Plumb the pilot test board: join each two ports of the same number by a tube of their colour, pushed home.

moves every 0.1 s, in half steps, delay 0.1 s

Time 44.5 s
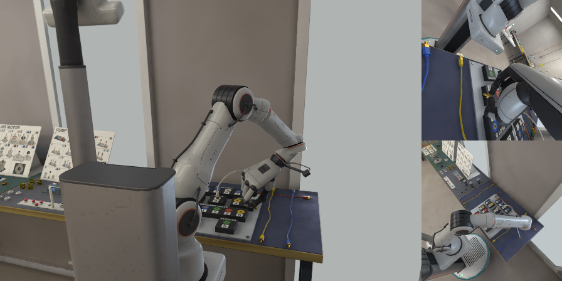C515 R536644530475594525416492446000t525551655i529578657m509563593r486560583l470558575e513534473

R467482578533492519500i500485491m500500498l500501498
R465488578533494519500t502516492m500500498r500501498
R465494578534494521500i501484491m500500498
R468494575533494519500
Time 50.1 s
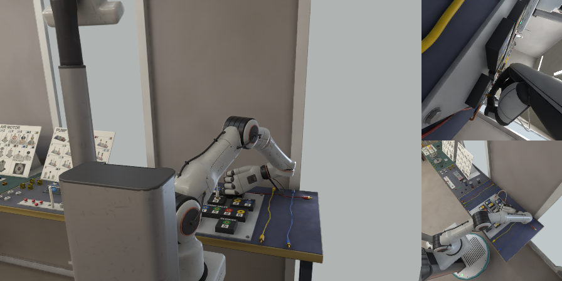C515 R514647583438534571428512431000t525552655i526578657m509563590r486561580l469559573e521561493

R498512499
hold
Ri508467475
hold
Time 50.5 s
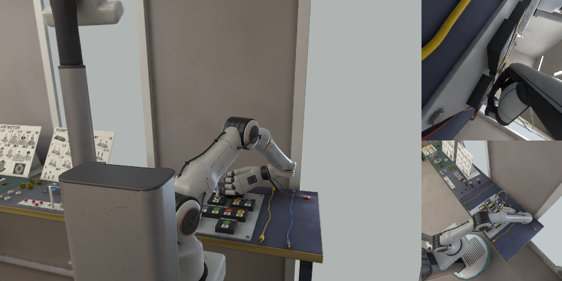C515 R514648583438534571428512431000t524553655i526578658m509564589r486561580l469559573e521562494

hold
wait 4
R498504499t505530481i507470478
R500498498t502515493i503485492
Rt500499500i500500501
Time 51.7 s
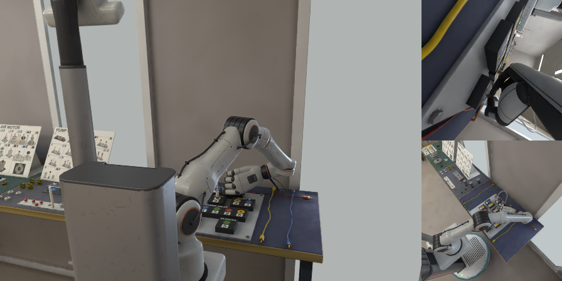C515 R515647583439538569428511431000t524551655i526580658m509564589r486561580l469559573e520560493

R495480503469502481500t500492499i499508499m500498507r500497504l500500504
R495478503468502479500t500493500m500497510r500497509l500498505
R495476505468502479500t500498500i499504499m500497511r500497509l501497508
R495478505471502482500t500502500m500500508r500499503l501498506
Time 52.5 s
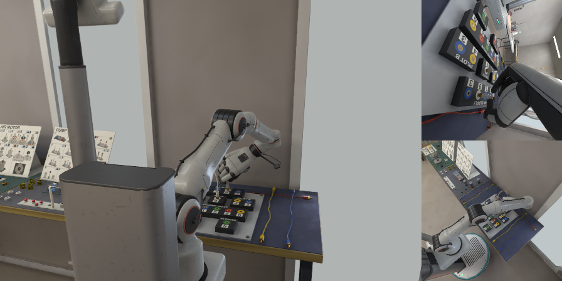C515 R514642584456576547428501431008t524546654i525588657m509561604r486557590l469557582e512556496

R500498498500500500500r500500503l500499502
hold
hold
hold
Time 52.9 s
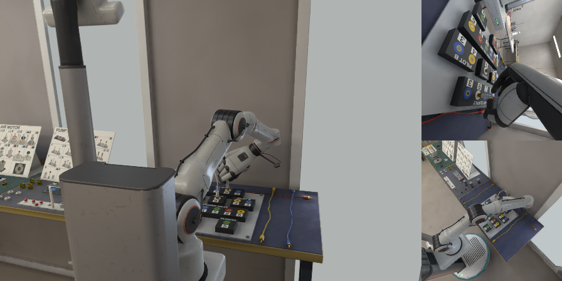C515 R514642584456577546428500431007t524546654i525588657m509561605r486557594l469556585e511556497

Rl501500500
hold
Ri500498500
R500496498t500504500i501495500
R500494498i501495500
Rt500504500i501494500
Rt500503500i500495500
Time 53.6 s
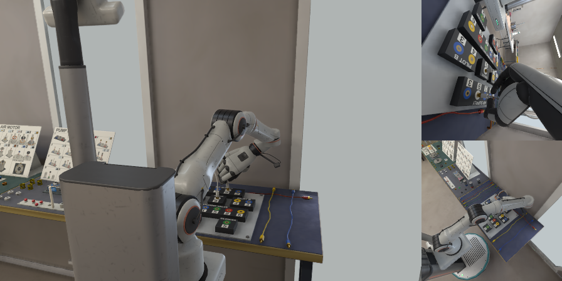C515 R514641584456577547428500431003t524549654i526584657m509561605r486557594l470555585e511556496

R501502498t500503500i500495500
R501506498t500503500i500494500
R500508498t500504500i501494499
R499506496t500504500i501494499
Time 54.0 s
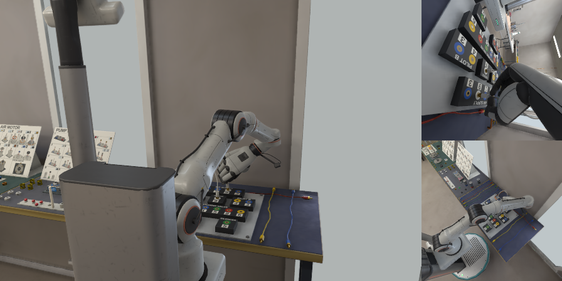C515 R514642584456577546428500431000t524552655i526578657m509561605r486557594l470555585e512556497

R501506496t500504500i501495499
R501508496t500504500
R499514496t500501500i500499500
R497518495t501509495i501492495m500500498r500500498l500500499
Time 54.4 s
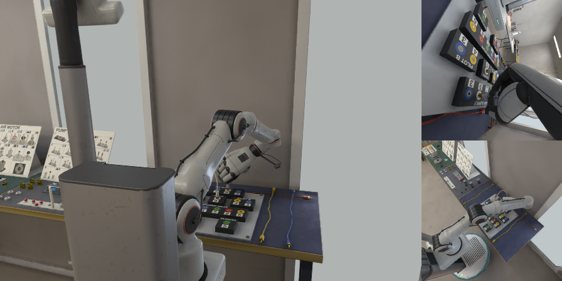C515 R514642583456577547428501431000t524555655i527574657m509561605r486557594l470555585e512556497

R497524495t503521488i504480488m500500496r500500496l500500496
R497526497t505532480i507471479m500499495r500500496l501500496
R495528497t505532480i507470479m500500495r500500496l501501496
R495526497m500500495r500500496l501501496
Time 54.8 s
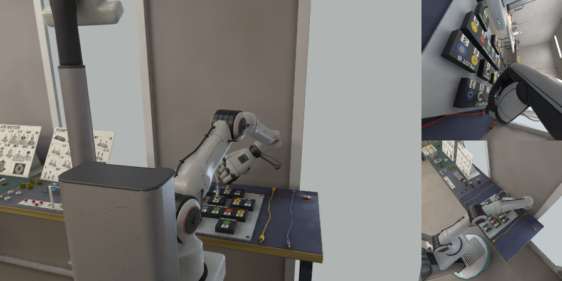C515 R514644583456577547428501431000t525556654i527573655m509561602r486557590l470556582e512556497

R495528497m500500495r500500496
Rm500500496r500501496l500501497
R495528497m500500496r500501496l500501497
Rm500500496r500501496l500501497
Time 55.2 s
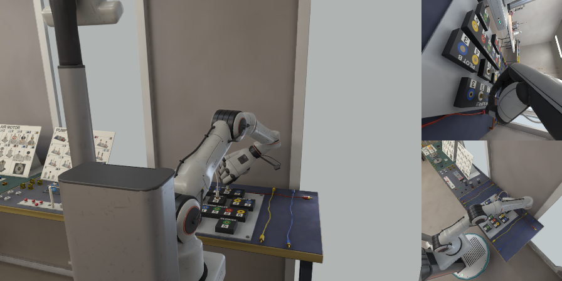C515 R514644583457577547428502431000t525556653i527573655m510561596r486557586l470557577e512556497

Rm500500496r500501496l500501497
Rm500501497l500501497
Rr499502498l500501498
Rm499502498l500501499
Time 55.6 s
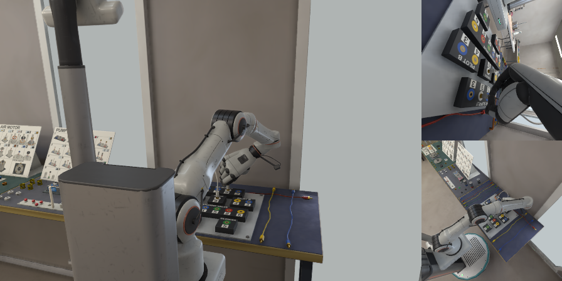C515 R514644583457577547428502431000t525556653i527573655m510562591r486558581l469558573e512556497

Rr499502499
Rr500502499
hold
hold
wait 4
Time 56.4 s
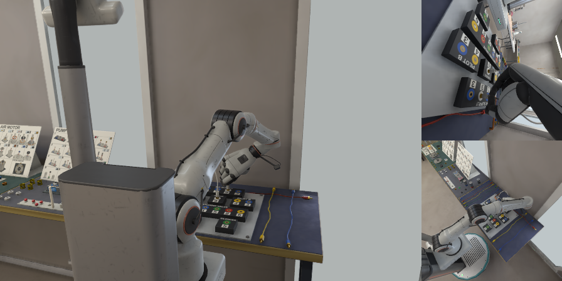C515 R514644583457577547428502431000t525557653i527573655m509564589r486561579l469559572e512556497

hold
R497518497
R500508498t504523486i505479486m500500503r500499502l501499502
R500502500t501505495i501499496m500498510r500496505l502496504
R500494498t500490500i498514501m500499508r500497511l501497510
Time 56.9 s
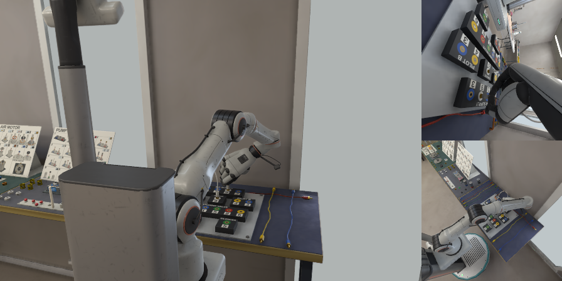C515 R514644583457577546428501431000t525556654i527573655m509564589r486561580l469559573e512556497

R506478492500502502500t500487501i498517501m500499512r500498507l500498506
R513454485500506500500t499485502i497517503r500500504l500499504
R515432484497510497500t500493501i499506501m500499505r500500503l500500503
R513416487492514494500t500499500m500500502
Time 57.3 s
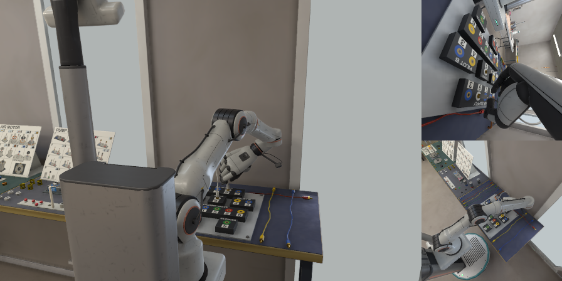C515 R516639582457577547426500432010t525544654i525590656m509562603r486557589l469556581e512554495

R512402489490520494500i500498500r500500503l501500503
R510396491488524493500r500500502
R510398491488526493500
R511398487486528493500
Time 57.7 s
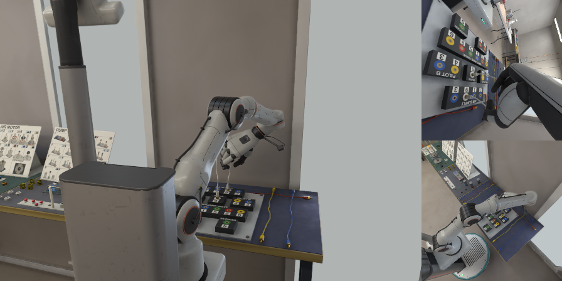C515 R519620580468582547417500444011t524543654i525590657m509561605r486557593l470555584e509543488

R522410472484530493500
R533430457482530494500
R543464437480526494500
R552494422481522496500
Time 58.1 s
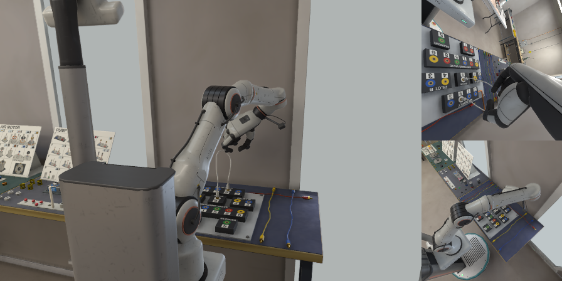C515 R525601574483589542407500464011t524543654i525590657m509561605r486557593l470555585e505534479

R551522418481518498500
R547536421481516498500
R541546422479514499500
R541550421475514500500
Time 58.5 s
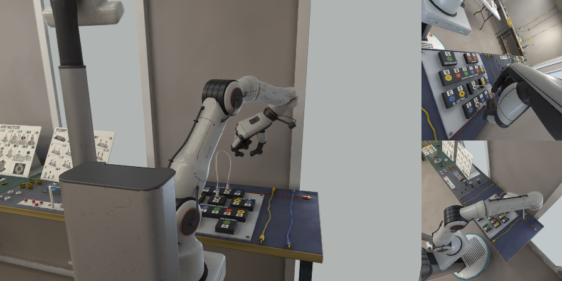C515 R536604557491595531402498478011t524543654i525590657m509561605r486557593l470555585e506530472

R537552421476516502500
R536554424476516502500
R536554424476516502500
R535554424474516502500
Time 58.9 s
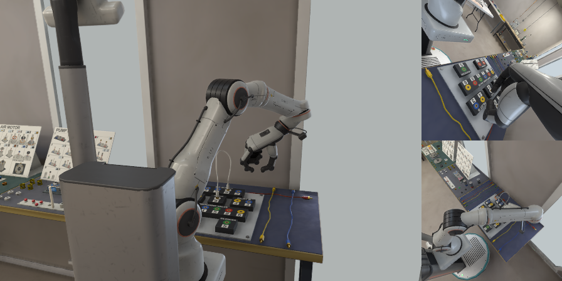C515 R544616539492598515401493491011t524543654i525590657m509561605r486557593l470555585e510530468

R533552422474516502500
R533550422475516500500
R535548422475516500500
R537548419475516500500
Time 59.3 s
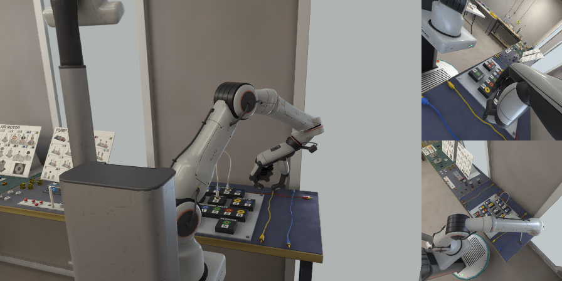C515 R552628522491600498401491505011t524543654i525590657m509561605r486557593l470555585e515532466

R537550419475518500500
R535548422477518499500
R534548426477516499500
R531546433480512501500
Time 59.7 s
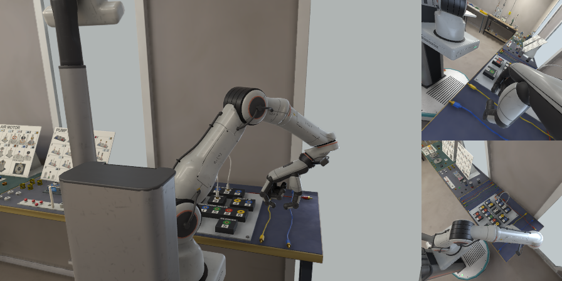C515 R560639504488598481402492520011t524543654i525590657m509561605r486557593l470555585e522536464

R523540449485510499500
R515534466491506498500
R506518482495502497500
R501506494498500499500
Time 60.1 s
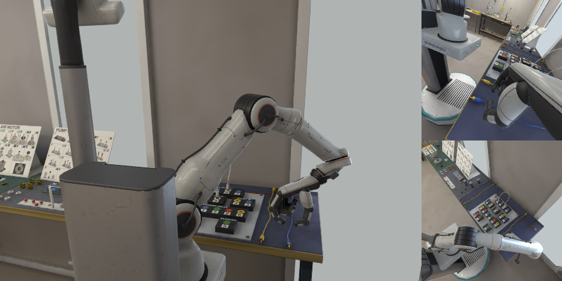C515 R565648492485595471404494529011t524543654i525590657m509561605r486557593l470555585e529540463

hold
hold
hold
R493506489500494500500
R489516478500488500500
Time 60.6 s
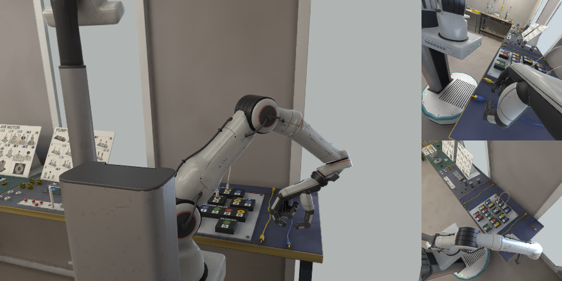C515 R565649491486594470404495529011t524543654i525590657m509561605r486557593l470555585e529541463

R487524470500484500500
R486528468502482500500
R487528472500484500500
R491526480500490498500
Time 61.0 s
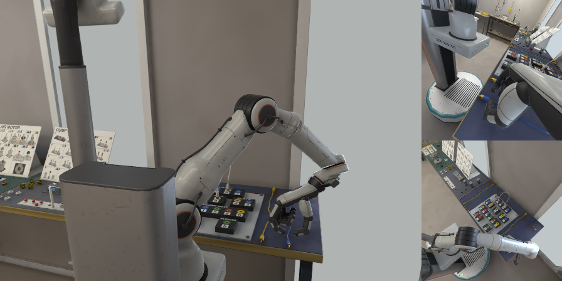C515 R563654485489595469402494518011t524543654i525590657m509561605r486557593l470555585e528540463

R495522489
R496516493
R497508497
hold
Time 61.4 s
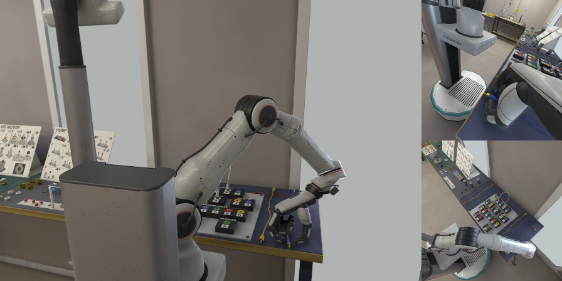C515 R562659482491594469401495514011t524543654i525590657m509561605r486557593l470555585e529541463

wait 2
Rt500504500i501495500
hold
Ri501495500
Rt500503500i500495500
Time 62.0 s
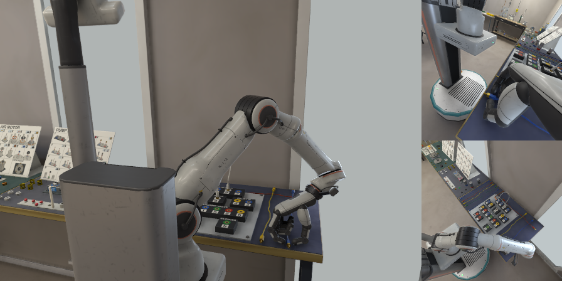C515 R562660482491595469401495514007t525546654i525587657m509561605r486557593l470555585e529541463

Ri500495500
Rt500503500i500495500
Rt500503500i501495500
Rt500504500i501494500
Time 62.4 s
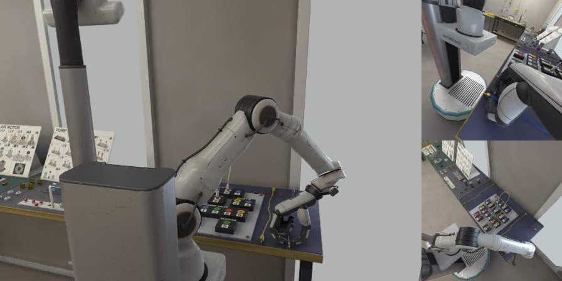C515 R562660482491595469401495514001t525549654i526581657m509561605r486557593l470555585e529541463

Rt500499500i500499499
Rt500503498i500497497m500500499r500500499l500501499
Rt501505498i501495497m500500498r500500498l500501498
Rm500500497
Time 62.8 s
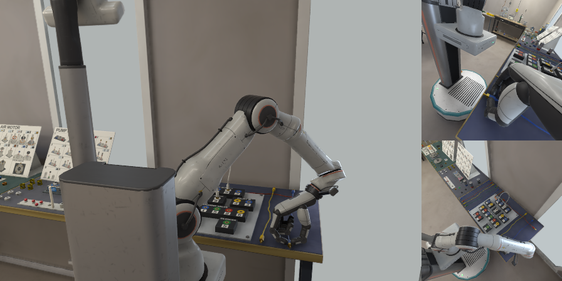C515 R562659482491595469401495514000t524550655i526579657m509562605r486557593l470555584e529541463

Rt500504499r500500498l500500498
hold
Rt500505498i500495498m500500499
R498492500502498500500m500500498r499500499l501500499
R497480507504498499500t501506497i501494497r499501498
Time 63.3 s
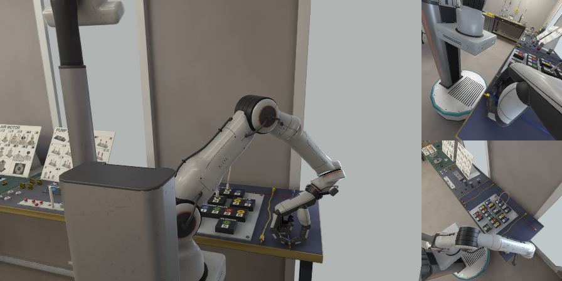C515 R562659482491595469401495514000t525551654i526578657m509562602r486557590l469556582e529541463

R494470520510498500500t501507497i501493497m500500498l501501498
R488466536522498499500t501508497m500500498r500501498
R482472545530498497500i502492496l500500498
R480480548534496498500t501509496m500500498r500500498l500500498
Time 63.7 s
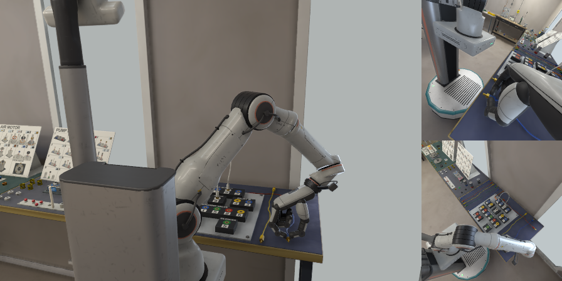C515 R561654487492597477401495512000t525551655i526578657m509562599r486558588l470557580e526537462

R480486546536496498500i502491495m500500498r500501498
R480488546536496498500t501511495i501490495m500501497r500501498l501501498
R478486546536496498500r500501498
R478484548536496498500i502489494m500500498r500501498
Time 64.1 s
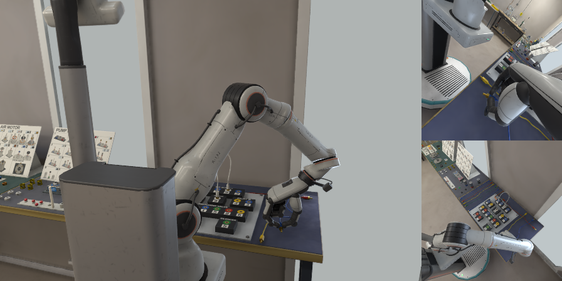C515 R558651499495600502400495507000t525551655i526578657m509562597r486559586l469557578e520531459

R477480549536498498500t501512495m500500498l500500499
R477478551538498497500t502513494i503488493r500501498l500500498
R477478551536496498500i502487493m500501498
R477478553536496498500t502514493r499500498
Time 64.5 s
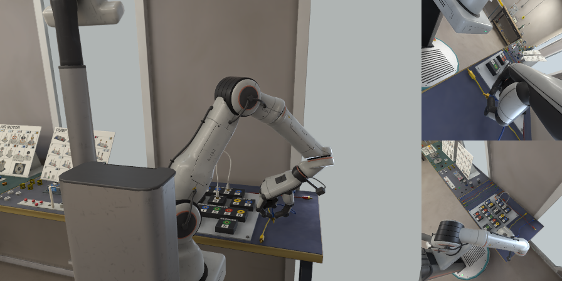C515 R553647512498596529400496504000t525552655i527578657m509563594r486560584l469558576e514527456

R478480556538496497500i502486492m500500498r499500498l500501499
R478486555536496498500
R477488553536496498500t502516492i503485491m500500498r500501498l500501499
R475488551538496497500
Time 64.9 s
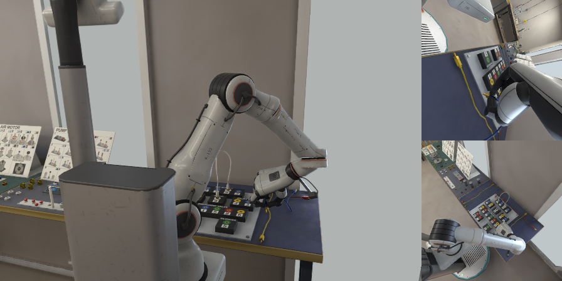C515 R549643525499585553400499500000t525552655i526578657m510563592r485560582l469558574e511525454

R475486549538496497500
R472484548536496498500t502517491i503484490m500501499r500501498l501500499
R470482546536496498500
R469482544538496497500
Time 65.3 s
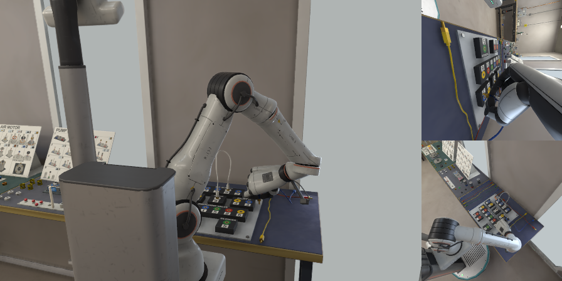C515 R543639538499567574400502497000t525552655i528578657m510563591r486561581l469559574e510524455

R469486542538496497500
R467494543536494498500
R472506539530496497500t508517490i493487492m500500499l500501499
R480522529520498499500
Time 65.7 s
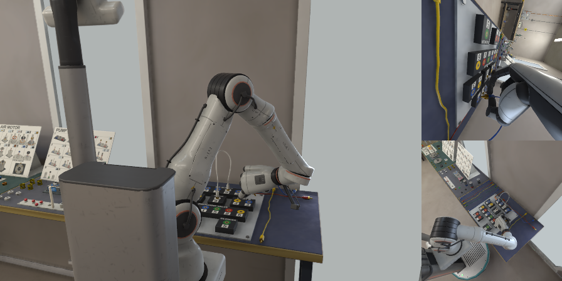C515 R537635549498545589400506495000t521552655i537574656m509564590r486561580l469559573e511525457

R489524515510498500500
Ri503485491
hold
Rt502514493i501489494m500500499
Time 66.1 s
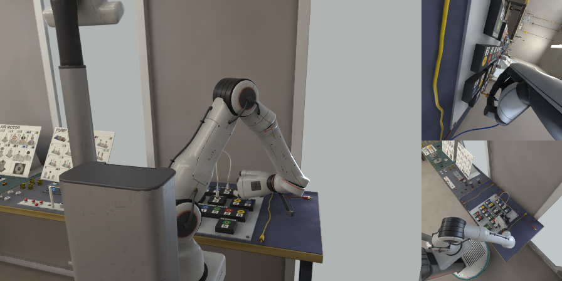C515 R534638553497537593400507494000t527551655i527577657m510564589r486561579l468560572e514528460

Rt501509495i498492495r500501499
Rt501509496i498492496
Ri501493497
hold
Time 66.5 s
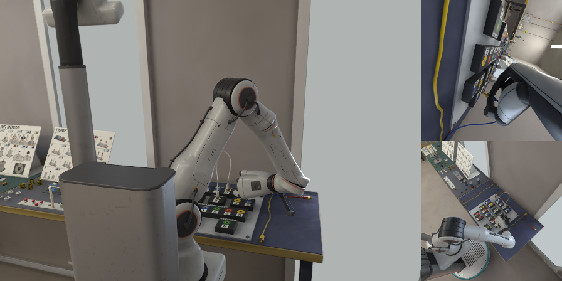C515 R534638553497537593400507494000t526551655i526577657m510564588r486562579l468560572e514528460

hold
hold
R502516500503500497500
R504532501507498494500
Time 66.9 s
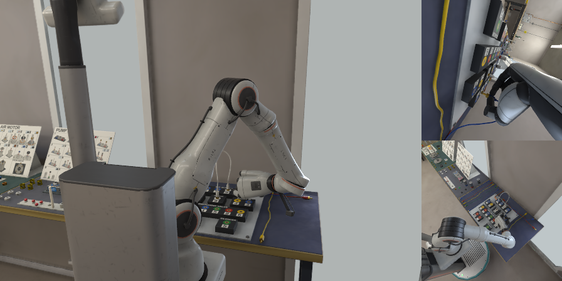C515 R534638553497537593400507494000t526551655i526578658m510564588r486562579l468560572e514528460

R504530499
R501518498501500498500
R499510496m500500501r499500500
R499508496
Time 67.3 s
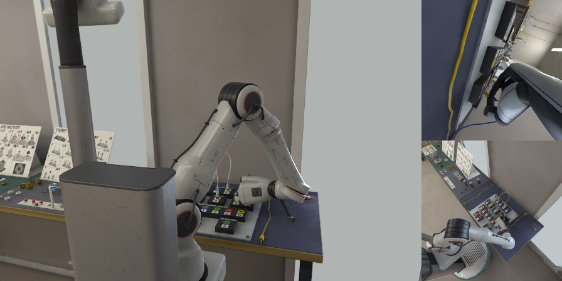C515 R535644553497534594401510494000t526551655i526578658m510564588r486562579l468560572e518532463

R499506496
R500506498
Rt502510495i501492496
Rt502512494i502491495
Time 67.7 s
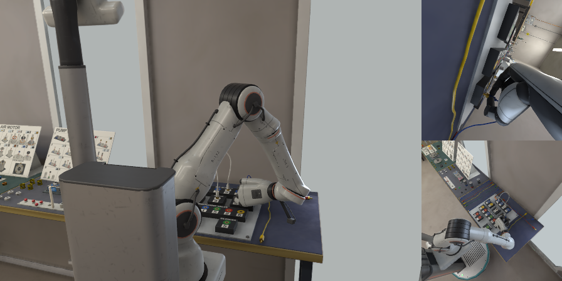C515 R535645553498534594401510494000t526551655i526578658m510564589r485561579l468560572e519532463

Rt502513493i502489494
Rt503515492i503488493
Rt503520489i503483490r500500501l501499501
R500504498t505529482i506474482m500500501r500499501
R500506498t505534478i504468476
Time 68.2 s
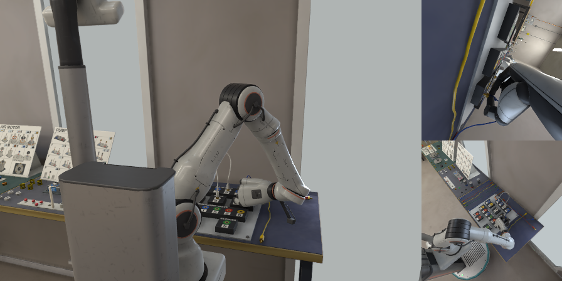C515 R535645553498534594401510494000t526552655i529578658m510564589r485561579l468560572e519532463

R501510496t506535477i503466473
R499510496i507467475m500500499r500501499
R500512498
R500514498
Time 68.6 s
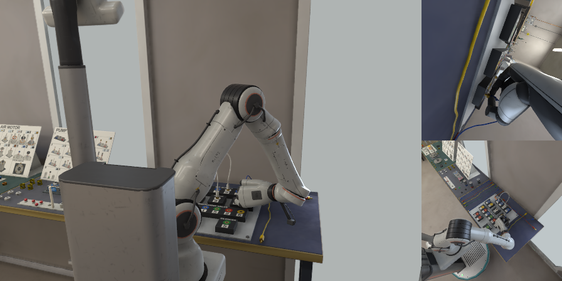C515 R535647553498534594401511494000t523553655i526578658m510564590r485561580l469559573e519533463

hold
hold
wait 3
R498504500t505519490i504482489
R498500500t499500500i500499500
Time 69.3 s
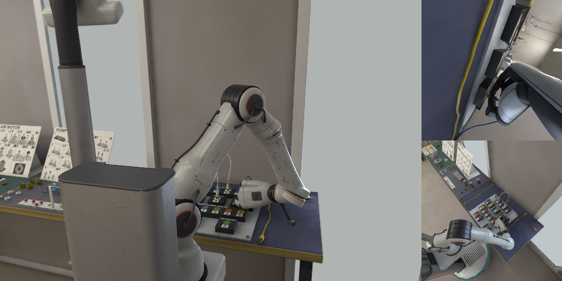C515 R535647553498534594401511494000t522553655i526578658m510564589r486561580l469559573e520533463

Rt500499500i500501500
R500498500498500500500t500498500i500502500
R499492502486500503500i500502500
R499484506472502504500t500497500i499503500
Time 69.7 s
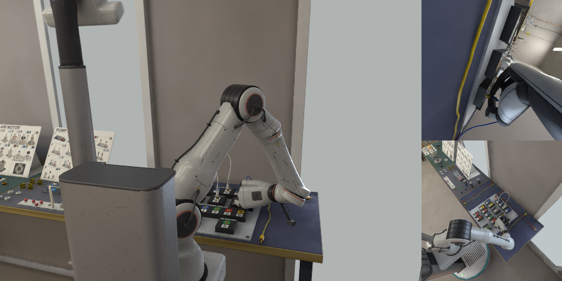C515 R536647552498536593401510494000t522551655i526580658m510564589r486561580l469559573e519533463

R499480506464502504500t501492500i499510499m500498506r500497504l500499502
R499478506462502503500t502491500i499510498m500499508r500496505l501497508
R499478504462502503500t502496500i500505499m499499508r500497509l500499506
R499476506464502504500t501502500i500500499m499500509r500500506l501499503
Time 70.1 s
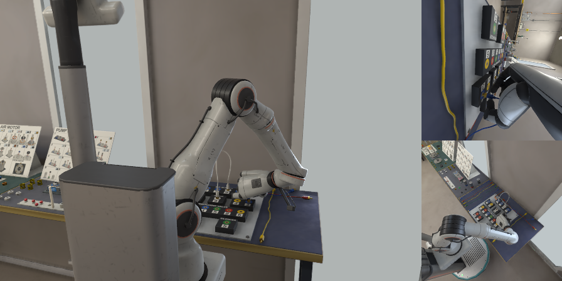C515 R536645553497559581400505493012t524543655i525590657m510563595r486558584l469556577e513529463

R501478504468502503500i500498500m499499508r500500504l501500502
R501482504474502504500i500498500m500499505r500500503l501500502
R499488502484500504500m500500503r500500503l500500502
R498492500492500502500r500500503l500500502
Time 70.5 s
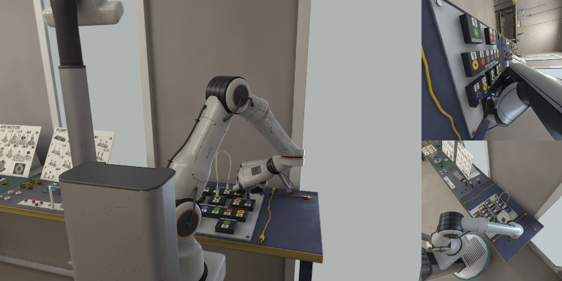C515 R536642554496575566400500494008t524546655i525588657m509561604r486557590l469557581e509527464

Rr500500503l500500502
Rl501500502
hold
Rl501499501
Rt500502500i500497500l501499501
R497498497t500505500i501495500
